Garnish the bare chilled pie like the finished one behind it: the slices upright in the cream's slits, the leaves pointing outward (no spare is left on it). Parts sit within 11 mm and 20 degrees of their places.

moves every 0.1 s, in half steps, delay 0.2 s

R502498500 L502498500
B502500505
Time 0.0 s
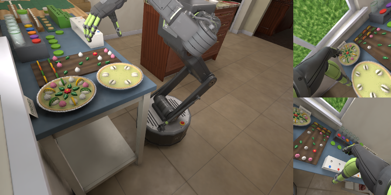C542 R441547500500600500411500455096t515488623i521606624m504606625r487607622l472604602e465534581 L467560395499600500589501545096t515512623i521394624m504394625r487393622l472396602e549549375

L502498502 B508502518
B516504535
B523505550
B528506561
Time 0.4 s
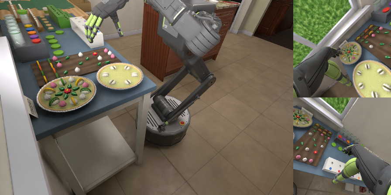C542 R440547495500600500412500452096t515488623i521606624m504606625r487607622l472604602e463534577 L469560391499600500588501548096t515512623i521394624m504394625r487393622l472396602e550549374

B530508565
R502498500 B529508564
B525507557
B520505546
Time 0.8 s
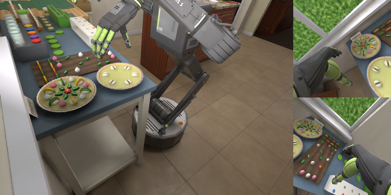C542 R432548463500600500423500437096t515488623i521606624m504606625r487607622l472604602e442534551 L481561366500600500577500564096t515512623i521394624m504394625r487393622l472396602e564549366

B513503531
B506501514
hold
hold
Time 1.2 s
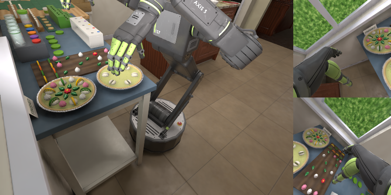C542 R433547441500600501431500428096t515488623i521606624m504606625r487607622l472604602e429533526 L493561351499600500569500573096t515512623i521394624m504394625r487393622l472396602e576549361

hold
hold
hold
hold
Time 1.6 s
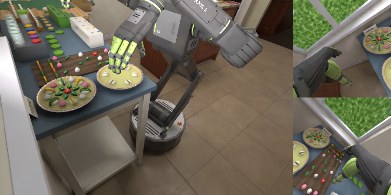C542 R433547442500600500431500428096t515488623i521606624m504606625r487607622l472604602e429534526 L493560352499600500569501573096t515512623i521394624m504394625r487393622l472396602e577549361

hold
hold
Rm500499500
Ri498500500m500488501r500494501l500499500
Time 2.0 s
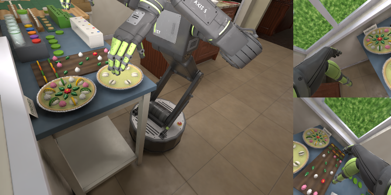C542 R433547442500600500431500428096t515488623i521606624m504606625r487607622l472604602e429534526 L493561351500600500569500573096t515512623i521394624m504394625r487393622l472396602e576549360

Ri496500500m500457488r500467498l502482507
Ri495500500m502442464r502438474l505451500
Rm502455454r502444453l507437475
Ri498500500m502479464r503467451l505454453
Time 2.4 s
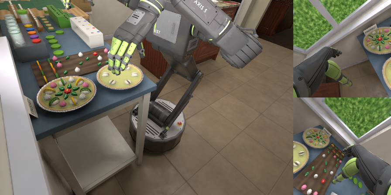C542 R433547442500600500431500428089t515488623i518605624m504577621r487586622l473594607e429534526 L493560351500600500569500573096t515512623i521394624m504394625r487393622l472396602e576549360

Rr502492471l503482460
Rm500498493l500499479
Rm500499496l501500496
Rt500510501i499490501r500501496l501501496 L506498503
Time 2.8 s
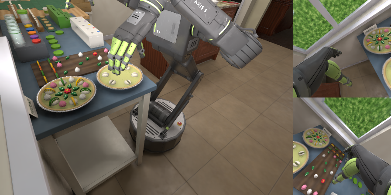C542 R433547442500600500431500428072t515488623i516605624m506544578r490539571l478538564e429534526 L493560351500600500569500573096t515512623i521394624m504394625r487393622l472396602e576549360

Rt500512501i499489501 L517496508
Rt500513501i500487501l500501498 L536492517
Rt500512500i500487500 L559486525
Rt500513500i500487500 L582482534
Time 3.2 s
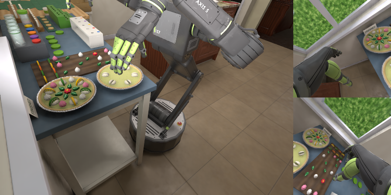C542 R433547442500600500431500428057t515498624i515595625m506543575r490540567l479539560e429534526 L495560353500600500569500572096t515512623i521394624m504394625r487393622l472396602e578549360

Rt500513500i500488500 L599480543
Rt500512500i500488500 L611478550
Rt500511500i500490500 L620476553e599490523
Rt500508500i500495500 L620476553e606486532
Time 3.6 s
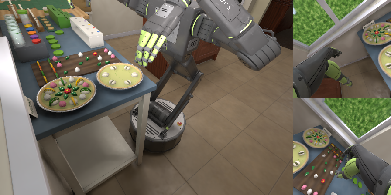C542 R433547442500600500431500428035t515512624i515580625m506543575r490540567l479539560e429534526 L513557360499600500569501573096t515512623i521394624m504394625r487393622l472396602e591549361

Rt500502500i500496500 L618476553e596492537
Rt500502500i500498500 L607478548
Rt500504499i500493499m500500499r500500499 L590482542
Rt500502500i500499500m500501500 L570486534
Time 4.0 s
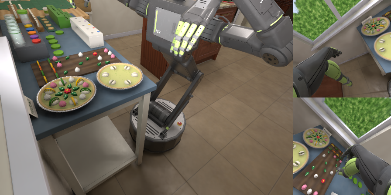C542 R433547442500600500431500428023t515520624i515573625m506543575r490540566l479539560e429534526 L539552371499600499569501573096t515512623i521394624m504394625r487393622l472396602e613548367

Rt500507499i500493499m500501499l500500499 L546488522
Rt500499500i500502500m500501500l501500500 L525492512
Rl501500500 L511496507
Rm500500501l500500501
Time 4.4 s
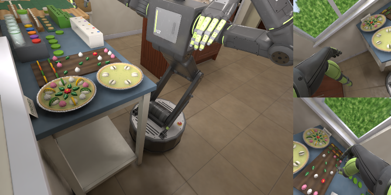C542 R433547442500600500431500428016t515525624i515568625m506544574r490540566l479539559e429534525 L553549376499600500569501573096t515512623i521394624m504394625r487393622l472396602e624550372

hold
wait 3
R500498502 L500496502
hold
hold
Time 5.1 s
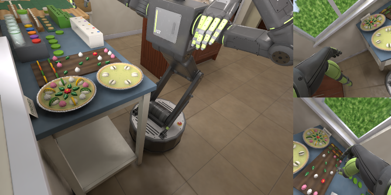C542 R433547442500600500431500428020t515522624i515571625m506544574r490540566l479539560e429534525 L553549377499600500569500573096t515512623i521394624m504394625r487393622l472396602e625550373

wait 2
R504500502500500498500
R508502497497500492500
R513506493495500486500
R521510490494500480500e500502500
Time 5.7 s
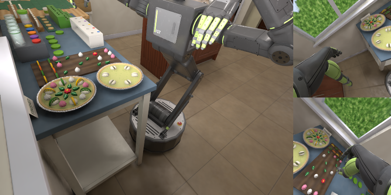C542 R433547442500600500431500428020t515522624i515571625m506544574r490540566l479539560e429534525 L553549377499600500569500573096t515512623i521394624m504394625r487393622l472396602e624550372

R527512485494500474500e500502504
R533510483491500469500e498506504
R540508480488502463500e496510504
R546508480488504457500e496510504
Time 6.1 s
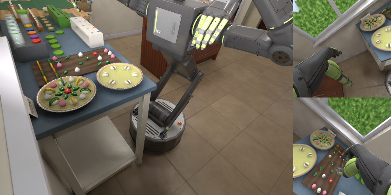C542 R438550439514599496431507428020t515522624i515571625m506544574r490540566l479539560e429534526 L553549377500600500569500573096t515512623i521394624m504394625r487393622l472396602e624550372

R550504477489506449500e496512504
R552496477489508443500e498510504
R554488475488512435500e497514508
R552476473489516429500e497512506
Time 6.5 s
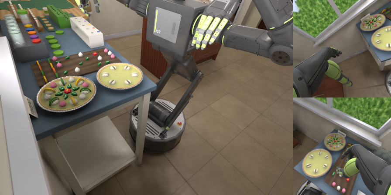C542 R449551433545589487434522428020t515522624i515571625m506544574r490540566l479539560e428536526 L553549377499600500569500573096t515512623i521394624m504394625r487393622l472396602e624550372

R546466472491520423500e497514506
R535456471494524416500e497516506
R521446470497526410500e497516506
R503438468499530404500e497518508
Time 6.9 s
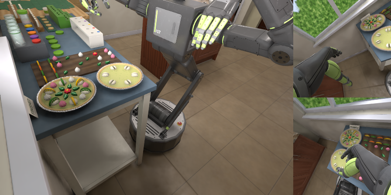C542 R462545426580553473445549432020t515522624i515571625m506544574r490540566l479539560e427539527 L553549377499600500569500573096t515512623i521394624m504394625r487393622l472396602e624549372

R481434466502534399500e497518508
R456436464506536395500e499514508
R432442464508536391500e499514508
R406454465511538386500e497522508
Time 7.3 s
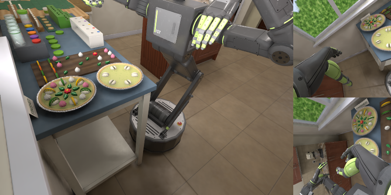C542 R463530418587489452477577441020t515522624i515571625m506544574r490540566l479539560e427543529 L553549377499600500569500573096t515512623i521394624m504394625r487393622l472396602e624549372

R387472469515540382500e497522506
R375490476515538382500e499516510
R380506485515534384500e499516506
R397514492513528386500e498514504
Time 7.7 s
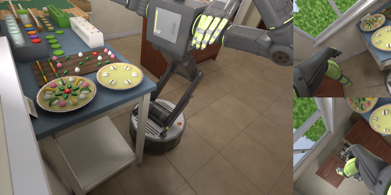C542 R442518409534437430531578446020t515522624i515571625m506544574r490540566l479539560e426546531 L553549377499600500569500573096t515512623i521394624m504394625r487393622l472396602e624550372

R421516495510520391500e498510500
R445518495508512395500e498508496
R467520495508506397500
R484526496511504401500
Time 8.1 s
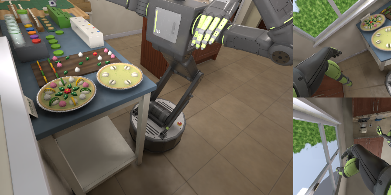C542 R416521406464446424572536440020t515522624i515571625m506544574r490540566l479539560e426549532 L553549377500600500569500573096t515512623i521394624m504394625r487393622l472396602e624549372

R492532497513504402500e499502494
R498536498515506406500
R500538502520510414500
R499528508526516431500e499494488
